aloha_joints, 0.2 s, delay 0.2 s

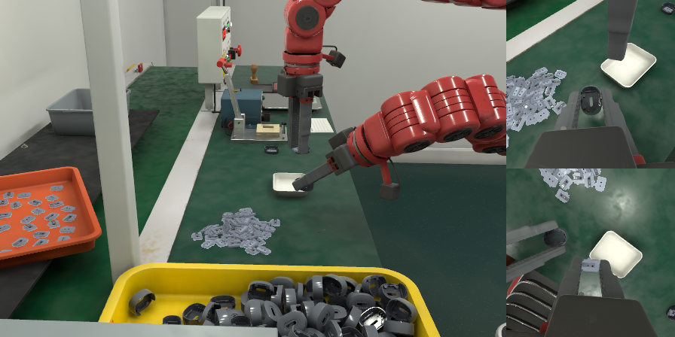R joints -65 32 30 1 -6 -32 -25, 641 31 119, 0 0 -100, 51 -86 0, 22. L joints 21 3 -28 31 -13 -36 -71, 628 91 71, 59 -49 -64, -65 -76 -1, 26. Torso joints 623. Camera 692 941 450, 3 -92 -39, -100 -4 1
[0.359, 0.055, -0.493, 0.546, -0.222, -0.633, -1.243, 0.32, -1.135, 0.561, 0.517, 0.013, -0.098, -0.559, -0.441, 0.27, 0.623]

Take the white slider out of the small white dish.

[0.358, 0.055, -0.493, 0.546, -0.222, -0.633, -1.242, 0.00, -1.135, 0.565, 0.459, 0.006, -0.093, -0.556, -0.631, 0.23, 0.623]
